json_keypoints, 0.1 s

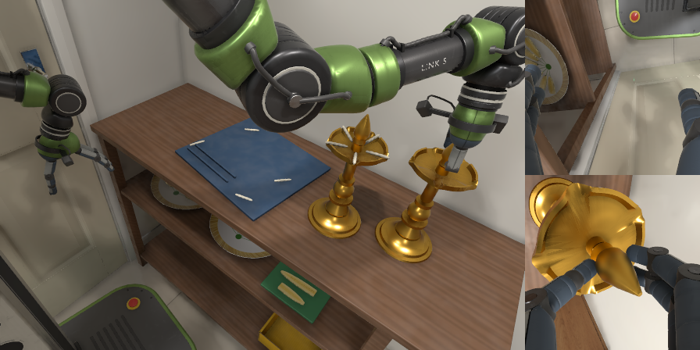R 663 -477 1096, 47 5 -88, 82 33 46, 26, tips 0 -23 145, 12 21 146, -12 20 147. L 159 205 842, 17 -3 -99, -97 17 -17, 126, tips 0 75 145, 12 -74 147, -12 -74 147. Base. Camera 31 -569 1466, 55 51 -67, 72 -69 7
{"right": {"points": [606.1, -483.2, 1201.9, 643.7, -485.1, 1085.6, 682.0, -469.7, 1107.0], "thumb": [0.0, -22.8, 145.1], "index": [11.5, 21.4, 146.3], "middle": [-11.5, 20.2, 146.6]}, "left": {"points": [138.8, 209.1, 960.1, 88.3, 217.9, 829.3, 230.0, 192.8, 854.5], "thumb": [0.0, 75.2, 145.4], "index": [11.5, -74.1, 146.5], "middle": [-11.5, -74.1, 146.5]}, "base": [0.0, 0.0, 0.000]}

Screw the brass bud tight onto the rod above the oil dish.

{"right": {"points": [605.3, -458.8, 1200.1, 650.0, -472.9, 1088.5, 676.4, -478.7, 1104.2], "thumb": [0.0, -11.8, 141.7], "index": [11.5, 14.3, 143.9], "middle": [-11.5, 12.2, 144.3]}, "left": {"points": [138.7, 209.4, 960.1, 88.3, 218.1, 829.3, 230.0, 193.0, 854.5]}}
